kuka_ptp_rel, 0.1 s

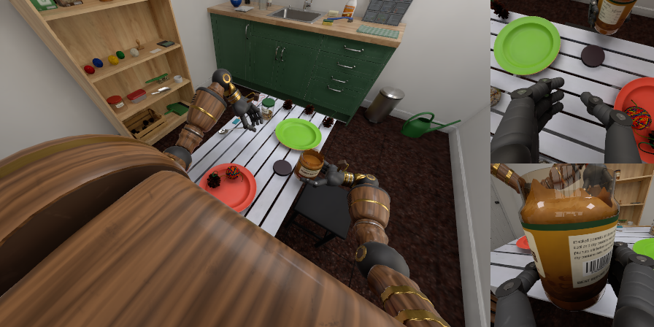R joints 40 -5 36 79 -99 -15, 586 48 88, -26 96 -7, 97 26 0, 83, tips 0 -50 145, 23 52 147, 0 51 147, -23 51 147. L joints 33 32 84 65 -103 22, 622 332 175, 19 -55 -81, -97 -25 -7, 25, tips 0 22 145, 23 -21 146, 0 -21 147, -23 -21 146. Torso joints 679. Camera 112 42 673, 49 33 -80, 56 -83 0

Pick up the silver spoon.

R: PTP_REL {A1 -0.02, A2 -0.01, A3 0.05, A4 -0.01, A5 0.00, A6 0.03}
R: GRIP(68.4)
L: PTP_REL {A1 -0.51, A2 0.94, A3 -0.05, A4 -2.96, A5 1.00, A6 -0.38}
L: GRIP(25.6)
